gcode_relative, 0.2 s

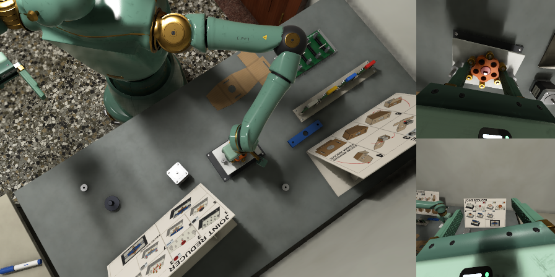R 440 -32 520, 60 78 -14, 79 -57 22, 110. L 352 479 69, 0 -1 -100, 70 -71 1, 66. Base. Camera 588 420 1241, -22 -4 -98, -18 98 0

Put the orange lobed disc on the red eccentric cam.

T2 G91 G1 X-0.4 Y-0.1 Z10.5 A0.1 B-0.5 C-1.0 S75.1
